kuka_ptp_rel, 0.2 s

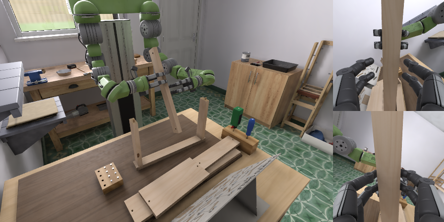R joints 8 -14 77 38 133 -121 23, 509 -8 393, 0 100 0, 87 0 49, 40, tips 18 -27 145, 18 29 146, -18 29 146, -18 -27 146. L joints 12 1 57 37 135 -127 20, 546 45 342, 1 -100 -1, -87 0 -50, 66, tips 18 41 147, 18 -41 146, -18 -41 146, -18 41 146. Torso joints 795. Base. Camera 1197 -452 700, -70 49 -52, 57 82 -1

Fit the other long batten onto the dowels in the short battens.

R: PTP_REL {A1 -0.04, A2 0.08, A3 0.04, A4 0.14, A5 -0.23, A6 0.36, A7 -0.07}
R: GRIP(25.7)
R: SET_thumb({thumb_x -0.1, thumb_y -0.3, thumb_z 1.0})
L: PTP_REL {A1 -0.21, A2 -0.23, A3 0.12, A4 0.23, A5 -0.22, A6 0.33, A7 -0.06}
L: GRIP(65.9)
